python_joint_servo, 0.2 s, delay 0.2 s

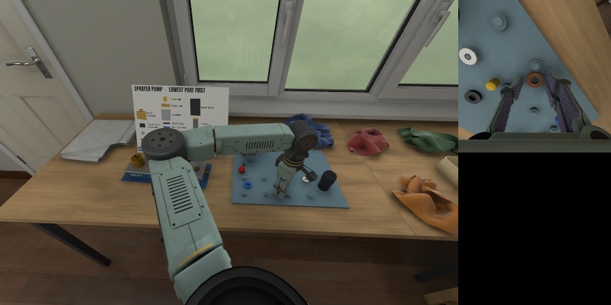R joints -45 93 92 114 88 87 51, 665 -91 760, -1 0 -100, -87 50 1, 44. Torso joints 587. Base. Camera 236 18 1321, 70 16 -69, 22 -98 0
arm.servo_j([-0.792, 1.623, 1.604, 1.995, 1.532, 1.523, 0.893])
arm.gripper.move(0.044)
torso.move(0.587)
base.move(0.000, 0.000, 0.000)

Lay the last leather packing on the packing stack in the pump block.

arm.servo_j([-0.792, 1.618, 1.612, 1.995, 1.541, 1.517, 0.893])
arm.gripper.move(0.018)
